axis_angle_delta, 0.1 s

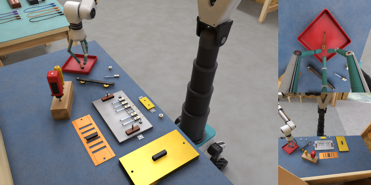R 461 -475 54, 1 -1 -100, -86 51 -1, 24, tips 0 -18 199, 16 9 199, -16 9 199. Base. Camera 885 592 808, -45 -59 -67, -79 61 0

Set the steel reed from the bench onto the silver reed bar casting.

position: -3.3 5.0 1.6; rotation: 0.02 0.03 1.00 16.5; gripper: 2.3; thumb: 0.0 0.0 0.0; index: 0.0 0.0 0.0; middle: 0.0 0.0 0.0
base: 0.0 0.0 0.0
